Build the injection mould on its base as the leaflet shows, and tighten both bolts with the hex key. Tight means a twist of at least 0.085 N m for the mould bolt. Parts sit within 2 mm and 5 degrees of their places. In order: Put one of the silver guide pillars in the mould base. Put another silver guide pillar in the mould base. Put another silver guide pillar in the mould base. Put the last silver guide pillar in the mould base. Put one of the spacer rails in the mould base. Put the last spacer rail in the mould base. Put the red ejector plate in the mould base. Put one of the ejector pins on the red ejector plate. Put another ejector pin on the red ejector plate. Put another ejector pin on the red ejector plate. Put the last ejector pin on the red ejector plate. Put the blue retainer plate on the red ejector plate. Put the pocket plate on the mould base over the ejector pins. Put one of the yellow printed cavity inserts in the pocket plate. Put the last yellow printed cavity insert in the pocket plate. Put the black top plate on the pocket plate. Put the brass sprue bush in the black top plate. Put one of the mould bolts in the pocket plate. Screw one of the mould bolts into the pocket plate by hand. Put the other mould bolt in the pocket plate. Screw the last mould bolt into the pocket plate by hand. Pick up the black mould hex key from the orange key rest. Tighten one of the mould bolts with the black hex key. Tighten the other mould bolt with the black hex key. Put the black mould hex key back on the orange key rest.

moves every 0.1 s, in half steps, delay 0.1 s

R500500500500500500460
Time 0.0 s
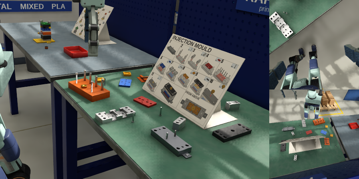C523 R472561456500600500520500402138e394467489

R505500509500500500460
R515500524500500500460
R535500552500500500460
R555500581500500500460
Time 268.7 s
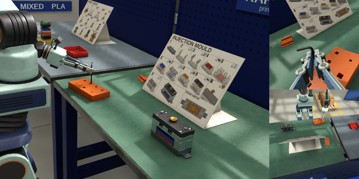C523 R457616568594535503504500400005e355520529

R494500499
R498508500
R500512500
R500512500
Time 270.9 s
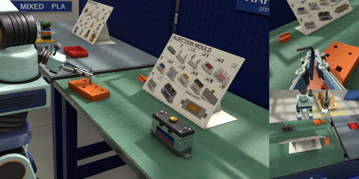C523 R456622567594534504504500400005e354526531

R500500500500500500540
R500500500500500500537
hold
hold
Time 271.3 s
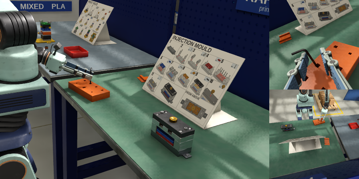C523 R456622567594534504504500400047e354526531

hold
hold
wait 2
R490496499
R480492499
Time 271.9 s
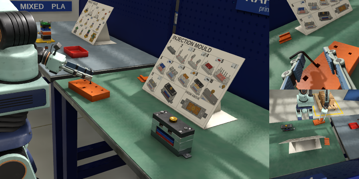C523 R456622567594534503504500400050e353525531

R466486499e505474491
R458480500503504504500
R464470503512514515500
R478462505524522525492
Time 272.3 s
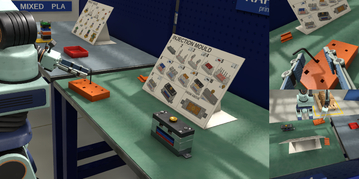C523 R448618567593537502501502400050e356516528

R495456507531530532500
R503456508533536536500
R510464511533540538500
R513474510534542540500
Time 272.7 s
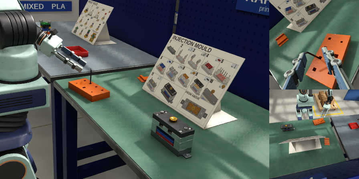C523 R447609569580559493475522406042e373496524

R519488510531546538500
R523496509527550537500
R526502511523556537500
R527502508521560538500
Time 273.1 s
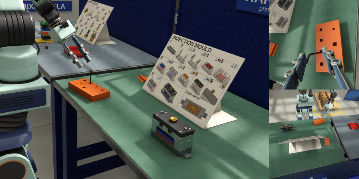C523 R451607571555582484436529429042e392487525

R527502508517562536500
R526500511513564537500
R522504513509562535500
R516506516506556529500
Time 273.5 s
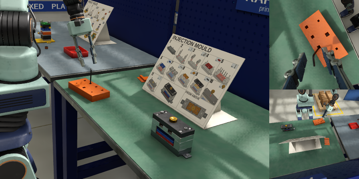C523 R457607573520595476405513470042e411488530

R508506513503538520500
R503506508502522512500
R500504502501510506500
hold
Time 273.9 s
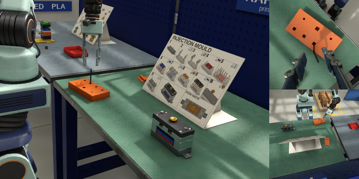C523 R459608575501597475400500496042e418491533

hold
R502510498496490503480
R503522496495482505500
R503536494495482505500
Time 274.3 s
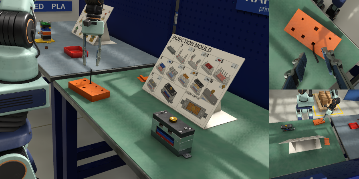C523 R459610575500597474400498492037e419492534

R501542490495484505500
R501536490
R501524492
R499512496
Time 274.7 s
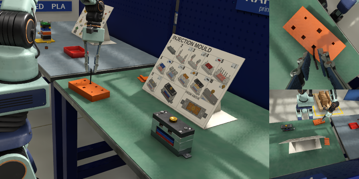C523 R459617573500596471402494483022e420496537

R500504498
hold
hold
R500500500500500500478
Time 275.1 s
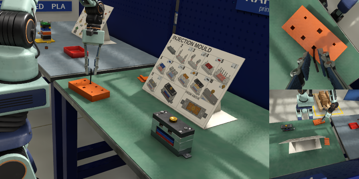C523 R459618573500596471402495483022e420496537

hold
hold
hold
hold
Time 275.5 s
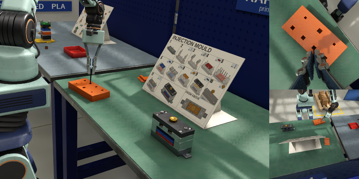C523 R459619573500596471402495483004e420496537

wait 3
R500490502
R501478506
R502462512500498500500
R504450512500494502500
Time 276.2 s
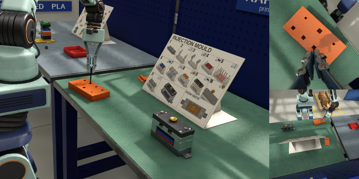C523 R459615573500596471402495483004e420494536

R517444492501476508500
R532448466504454514500
R547452445507434519500
R554456432507422521500
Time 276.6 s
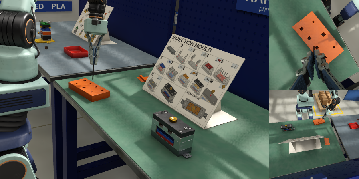C523 R464604570500596473410489459004e424486526

R557458426505416522500
R558460424505414520500
R558464424505414520500
R560470421505412520500
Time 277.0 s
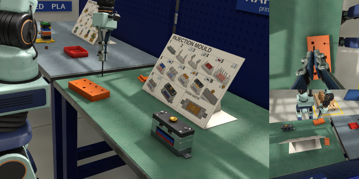C523 R477595553500598479454481413004e431476510

R562480419504414518500
R562490417506412515500
R563498415506410515500
R565500413506410513500
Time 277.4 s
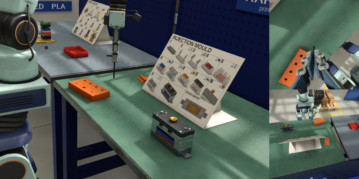C523 R490591535500599484520484403004e436472498

R563500413506412513500
R565498413506410511500
R565500413505410509500
R565500413505408507500
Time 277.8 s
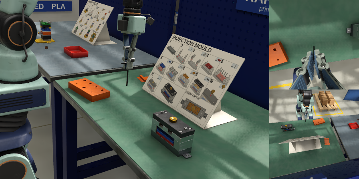C523 R504591515500599489577493437004e441471489

R565500411507408507500
R567500410507408507500
R567500410507406505500
R565502413506410503500
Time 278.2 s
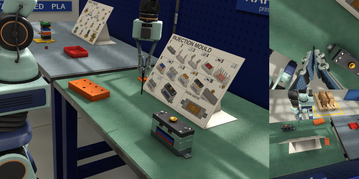C523 R519591496500600495600500500004e449473480

R560502417504414501500
R555504426504424499500
R538506451504446499500
R521508473502470500500
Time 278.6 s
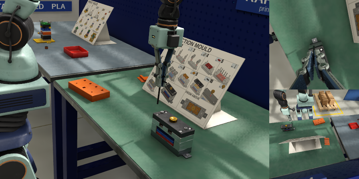C523 R531592478500600499583501556004e457476472

R509504491500488498500
hold
hold
R498500498
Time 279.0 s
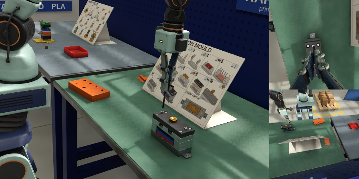C523 R533593476501600500577500564004e458477472

R498504498
R497508496
R496512499498500498500
R498510498
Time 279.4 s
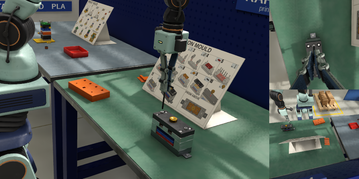C523 R532594476501600499577500563004e458477472

R500508500
R500510500
R498510500
R498508500
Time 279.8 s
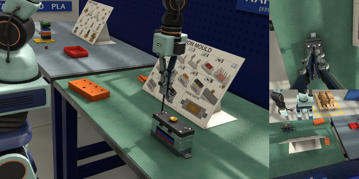C523 R532596476501600499577500564004e459477472

R500500500
hold
R500500500
hold
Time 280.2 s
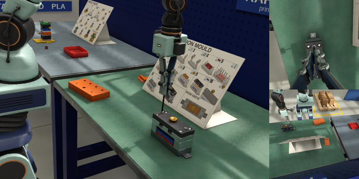C523 R532596476501600499577500563004e459477472

hold
hold
R498502498500510500500
R498504498500524500500
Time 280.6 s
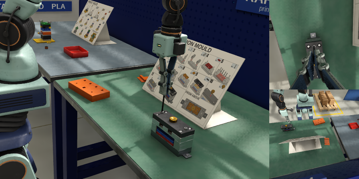C523 R532596476502600499579499561004e458477472

R500504498500540502500
R500504500498552502500
R500504500498556502500
R498504500498558500500
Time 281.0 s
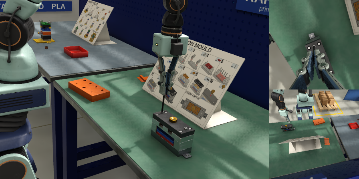C523 R532596476501600498595500530004e459477474

R498504498500558500500
R498504498500558500500
R500504500498560502500
R500504500498558502500
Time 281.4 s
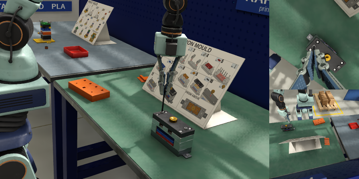C523 R532596476500600498599499486004e459477477

R500504498500558502500
R498504498500560500500
R498504500498560500500
R498504500498558500500
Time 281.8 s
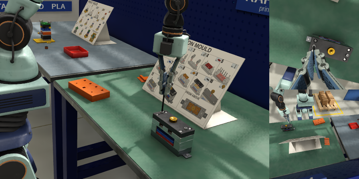C523 R532596476500600499583499445004e459478479

R500504498500558502500
R500504498500558502500
R500504500498558502500
R498504500498560500500
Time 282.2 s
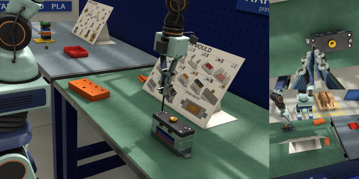C523 R532596476499600499553500415004e460478482

R500504500498560500500
R500504498500558500500
R500502498500558500500
R500500498500560500500
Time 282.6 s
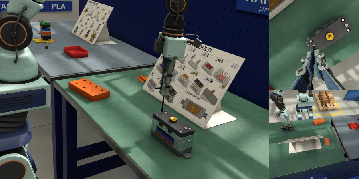C523 R532596476498600500511500401004e460479484

R500500500498558500500
R500500500498556500500
R500500500500480500500
hold
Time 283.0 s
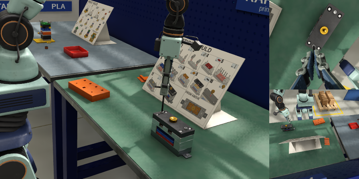C523 R532596476498600500491500400004e460479486

hold
hold
R500500500
R500500500500510500500
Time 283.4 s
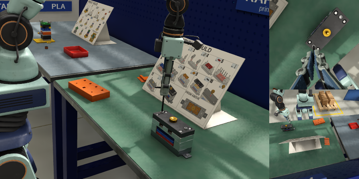C523 R532596476498600500497500400004e460479485

R500500500500530500500
R500500500500534500500
R500500498500520500500
R500500498
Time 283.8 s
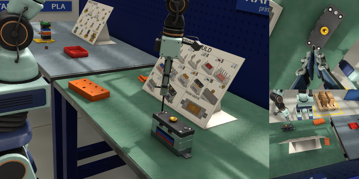C523 R532596476498600501479501402004e460479486

hold
hold
R500500500498510500500
R500500500498520500500
hold
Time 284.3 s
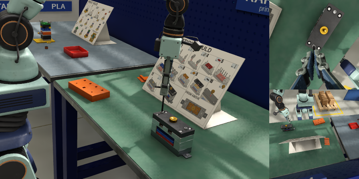C523 R532596476498600501474501403004e460480487

R498500498500506498500
hold
R500500498
hold
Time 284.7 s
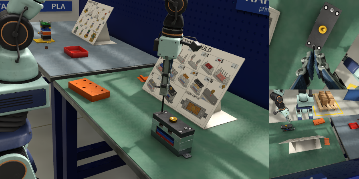C523 R532596476499600502470501405004e459479486

hold
R500500498498490500500
R500498498498480500500
R500490500498484500500
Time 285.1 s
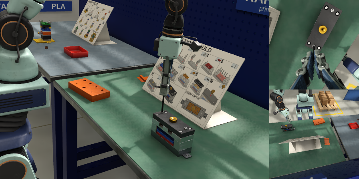C523 R532596476499600501475501403004e459479486

R502480498500492500500
R505474493500482500500
R508474485500464500500
R517480476500440500500
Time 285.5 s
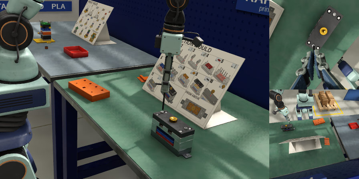C523 R533592474499600500489500401004e458478484

R522490469500420500500
R522500465500412498500
R524500465500410498500
R524500465500410498500
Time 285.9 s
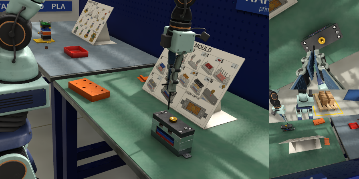C523 R537590467499600500547500412004e461479478

R525500462500406498500
R525502462500406498500
R523500463500408498500
R524502465498408498500
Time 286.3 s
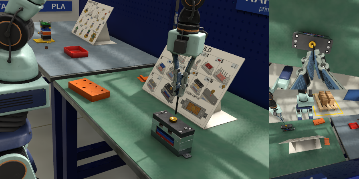C523 R542590459501600499593499463004e465481470

R522504465498410498500
R520506467498416498500
R520508469498424500500e515514478
R513510480498448500500e515512488
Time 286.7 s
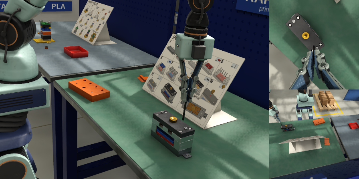C523 R547591452502600499596499527004e468484464

R507510489500470500500
R501504496
R500502500500496500500
R500500502
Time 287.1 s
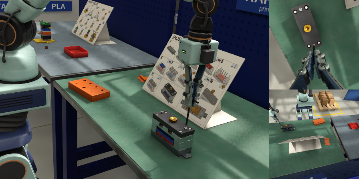C523 R548593449502600499589499546004e469485462

hold
R500500500
R500504500
R498510502
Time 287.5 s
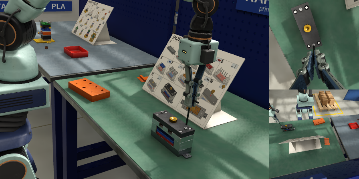C523 R548593449502600499588499547004e469485462

R499512504
R499510504
R500508502
R500508500
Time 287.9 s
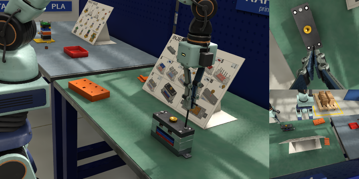C523 R548595450502600499589499547004e470485463

R500508500
R500500500
hold
hold
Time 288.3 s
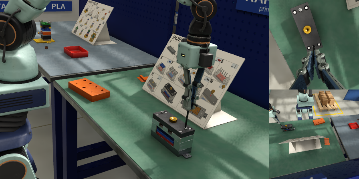C523 R548596450502600499589499547004e470485463

hold
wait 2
R500502500500512500500
R500504500500524500500
R500504500500538500500
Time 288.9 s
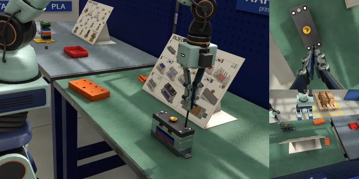C523 R548596450502600499592499539004e470485463

R500504500500552500500
R500504500500558500500
R502504502500558500500
R502504502500558500500
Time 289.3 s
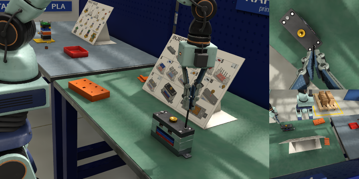C523 R548596450501600498600499499004e471486466

R502504502500558500500
R500504500500558500500
R500504500500558500500
R502504500500560500500
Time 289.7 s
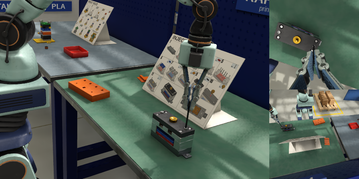C523 R548596450500600498590499456004e472486469

R502504500500560500500
R502504500500558500500
R502504500500558500500
R502504498500558498500
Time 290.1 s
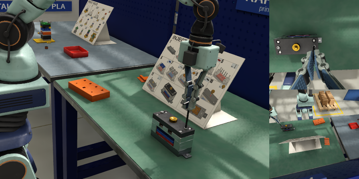C523 R548596450499600499563500422004e473488472

R500504498500560498500
R500504500498560500500
R502504500498558502500
R502502500500558500500
